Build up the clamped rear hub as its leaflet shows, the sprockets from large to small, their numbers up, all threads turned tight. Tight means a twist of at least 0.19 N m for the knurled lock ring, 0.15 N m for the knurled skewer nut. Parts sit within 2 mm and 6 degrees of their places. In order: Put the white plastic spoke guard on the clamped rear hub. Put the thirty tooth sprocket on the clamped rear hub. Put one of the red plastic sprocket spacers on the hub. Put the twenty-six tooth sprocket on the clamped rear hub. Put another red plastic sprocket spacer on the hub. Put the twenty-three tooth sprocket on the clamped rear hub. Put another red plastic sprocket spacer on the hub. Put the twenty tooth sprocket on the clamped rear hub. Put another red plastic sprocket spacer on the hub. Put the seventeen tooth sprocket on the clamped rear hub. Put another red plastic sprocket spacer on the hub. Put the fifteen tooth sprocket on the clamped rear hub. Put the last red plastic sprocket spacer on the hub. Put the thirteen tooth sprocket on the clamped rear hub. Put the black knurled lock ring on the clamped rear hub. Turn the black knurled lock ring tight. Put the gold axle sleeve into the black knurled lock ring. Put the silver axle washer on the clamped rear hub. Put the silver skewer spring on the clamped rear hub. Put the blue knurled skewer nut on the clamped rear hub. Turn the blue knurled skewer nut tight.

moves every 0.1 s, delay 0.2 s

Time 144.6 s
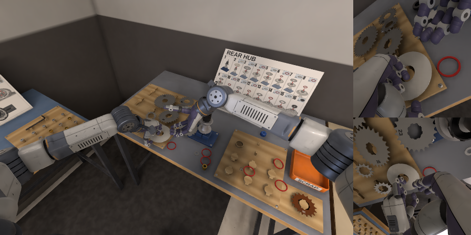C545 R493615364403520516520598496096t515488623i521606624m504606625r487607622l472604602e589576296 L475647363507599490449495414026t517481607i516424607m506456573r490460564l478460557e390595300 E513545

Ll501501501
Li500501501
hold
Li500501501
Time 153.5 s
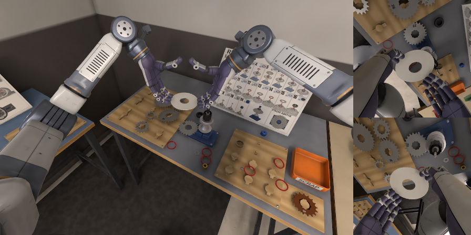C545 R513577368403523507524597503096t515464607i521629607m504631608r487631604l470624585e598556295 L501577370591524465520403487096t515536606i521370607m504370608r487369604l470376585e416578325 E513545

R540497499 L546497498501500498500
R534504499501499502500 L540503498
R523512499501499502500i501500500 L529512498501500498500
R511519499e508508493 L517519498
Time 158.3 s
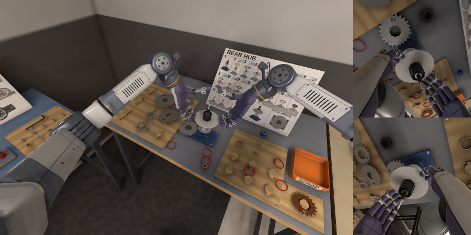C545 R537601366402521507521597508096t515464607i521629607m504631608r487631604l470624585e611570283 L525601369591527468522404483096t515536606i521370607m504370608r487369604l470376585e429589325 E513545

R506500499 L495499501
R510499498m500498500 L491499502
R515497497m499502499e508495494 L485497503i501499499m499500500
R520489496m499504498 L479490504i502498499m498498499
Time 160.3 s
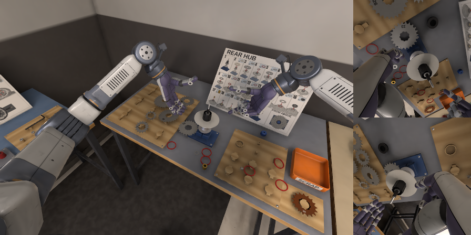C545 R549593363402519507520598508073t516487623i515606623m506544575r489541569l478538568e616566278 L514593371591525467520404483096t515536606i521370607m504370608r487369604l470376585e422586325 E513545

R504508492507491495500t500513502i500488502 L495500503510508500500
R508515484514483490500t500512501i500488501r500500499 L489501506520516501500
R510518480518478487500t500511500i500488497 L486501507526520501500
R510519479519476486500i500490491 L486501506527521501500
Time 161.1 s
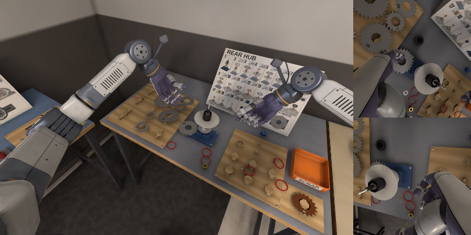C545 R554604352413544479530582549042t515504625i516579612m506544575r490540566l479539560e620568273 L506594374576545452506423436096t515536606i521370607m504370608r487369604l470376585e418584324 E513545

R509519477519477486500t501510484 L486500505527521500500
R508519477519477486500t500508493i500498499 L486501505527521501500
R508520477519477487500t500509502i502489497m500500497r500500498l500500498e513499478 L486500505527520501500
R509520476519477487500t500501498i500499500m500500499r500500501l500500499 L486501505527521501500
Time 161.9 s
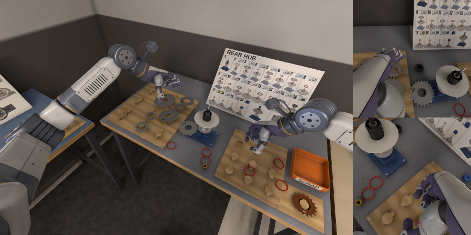C545 R563621332458586471504534594022t516520608i517572607m506544573r490540565l479539559e630569256 L494597378548580464457486411096t515536606i521370607m504370608r487369604l470376585e407585319 E513545

R509520475519477487500 L486502503527521501500
R508519476517478488500 L486502503527521501500
R505512484511486492500 L485502503527521501500
L485503503527521501500
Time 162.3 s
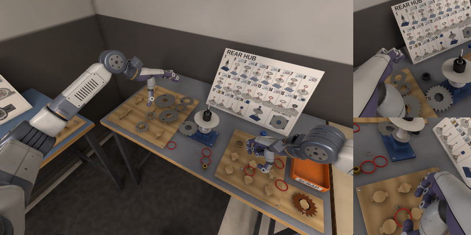C545 R567630323483598486477510597028t516517607i516577607m506544574r490540566l479539560e634569244 L488598381540590483433517428096t515536606i521370607m504370608r487369604l470376585e402587315 E513545

L484503504527521501500
R500501501 L485504504525520501500
L491503502516513501500
R500500500500500500500 L497501500507505500500
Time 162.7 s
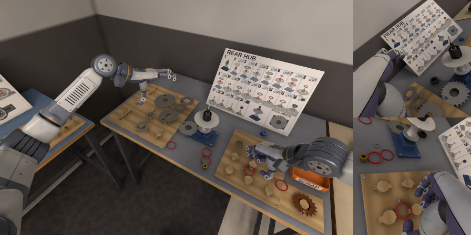C545 R568632320489599491469505595028t516517607i516577607m506544574r490540566l479539560e635570240 L483599383538592504418536456096t515536606i521370607m504370608r487369604l470376585e398590310 E513545

L500500500
hold
hold
R500515503501500502500
R501529506502500504500
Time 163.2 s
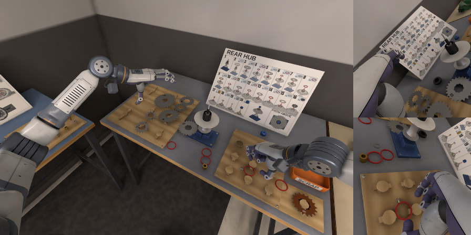C545 R568632320489599491469505595028t516517607i516577607m506544574r490540566l479539560e635570240 L481599384539591513413541471096t515536606i521370607m504370608r487369604l470376585e397591309 E513545

R501533507502500504500
R501525506503501503500
R500518503
R500513501
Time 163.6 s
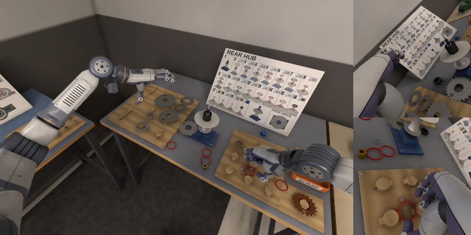C545 R568641322485599493469502595028t516517607i516577607m506544574r490540566l479539560e634573240 L481599384539591513413541471096t515536606i521370607m504370608r487369604l470376585e397591309 E513545

R500508500
R501506500
hold
R500501500
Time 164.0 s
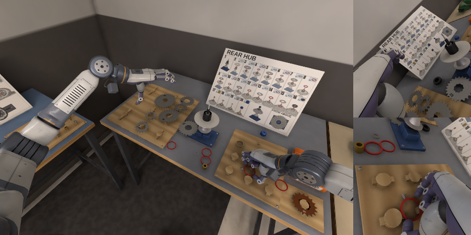C545 R568647323484599495469500595028t516517607i516577607m506544574r490540566l479539560e633576240 L481599384539591513413541471096t515536606i521370607m504370608r487369604l470376585e397591309 E513545

hold
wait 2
Rt501505500i501495500
hold
Ri500495500
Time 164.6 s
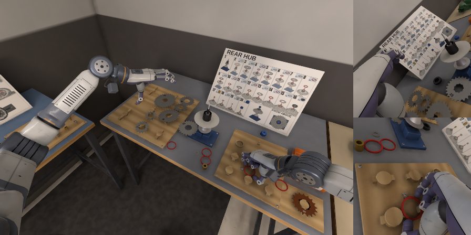C545 R568648323484599495470500595028t516517607i516577607m506544574r490540566l479539560e633576240 L481599384539591513413541471096t515536606i521370607m504370608r487369604l470376585e397591309 E513545

Rt500501500i500498500
R500501500t499500499i500498499m500500499
Rt499501499i500496499m500500497r500501498l500500498
Rt500502499r500500497
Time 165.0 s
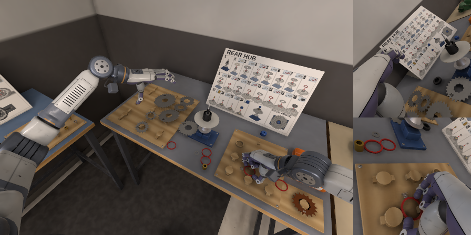C545 R568647323484599495470500595022t517521607i517573608m506544574r490540566l479539560e633576240 L481599384539591513413541471096t515536606i521370607m504370608r487369604l470376585e397591309 E513545

Rt501504499i501495499m500500497l501500497
Ri501494499m500500497r500500497
Rt500505499m500500497r500500497l501501498
Rt500506499i501493498m500500497r500500497l500500498
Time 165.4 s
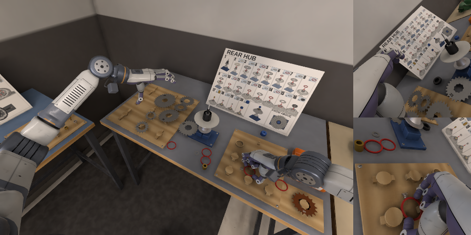C545 R568648323484599495470500595022t517521606i517572607m506544572r490540564l478539558e633576240 L481599384539591513413541471096t515536606i521370607m504370608r487369604l470376585e397591309 E513545

hold
R500501500t500507498i501492497m500500497r500500497l500501498
hold
Rm500500497r500501498l501501498
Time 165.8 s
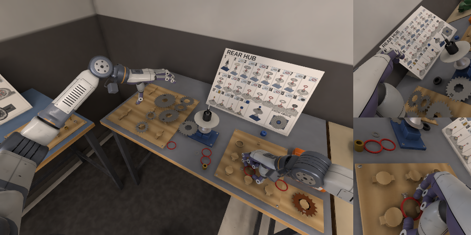C545 R568647323484599495470500595022t517521607i517572608m506544568r490540560l479539555e633576240 L481599384539591513413541471096t515536606i521370607m504370608r487369604l470376585e397591309 E513545

Rm500501497r500501498l500501498
R500499500
R500497500
R500490500r499501499e502492501
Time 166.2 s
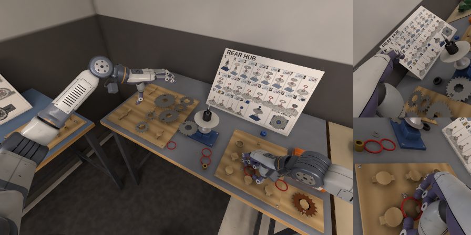C545 R568647323484599495470500595023t517521607i517572608m506545564r490541557l479541552e633576240 L481599384539591513413541471096t515536606i521370607m504370608r487369604l470376585e397591309 E513545

R501480501
R506474506
R513472513499499501500r500502499l500500499
R522476521
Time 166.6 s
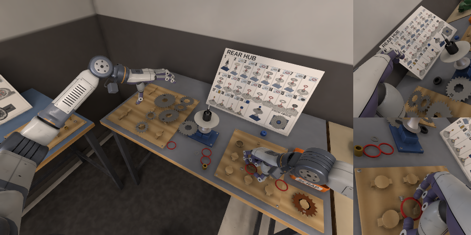C545 R569644323484599495470500595023t517521607i517572608m506545563r490542556l478542552e634574240 L481599383539591513413541471096t515536606i521370607m504370608r487369604l470376585e397591309 E513545

R529482527499500501500
R533490531
R533496532499500501500
R533502532
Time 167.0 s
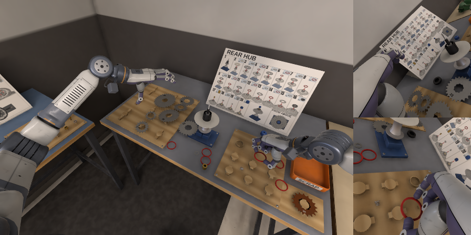C545 R578633332483598494469501595023t517521607i517572608m506545563r490543556l478542551e635569242 L481599384539591513413541471096t515536606i521370607m504370608r487369604l470376585e397591309 E513545

R532508531499500501500
R531517529
R528526526499500500500
R521528520499500500500
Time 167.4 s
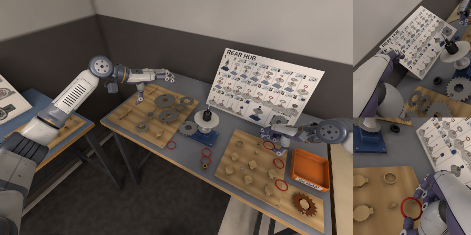C545 R591635344481598492469502595023t517521607i517572608m506545563r490543556l478542551e633571248 L481599384539591513413541471096t515536606i521370607m504370608r487369604l470376585e397591309 E513545

R514523513
R507518506
R502515502e497504504
R500512500
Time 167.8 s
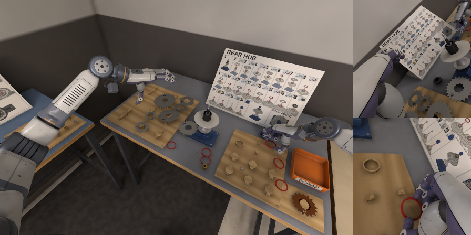C545 R599645351481598491469503595023t517521607i517572608m506545563r490543556l478542551e629576255 L481599383539591513413541471096t515536606i521370607m504370608r487369604l470376585e397591309 E513545

R500509500
hold
R500502500
hold
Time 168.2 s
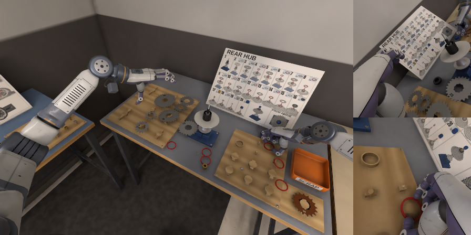C545 R600649352481598491469503595023t517521607i517572607m506545563r490543556l478542551e628578256 L481599383539591513413541471096t515536606i521370607m504370608r487369604l470376585e397591309 E513545

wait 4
R501501499
hold
hold
hold
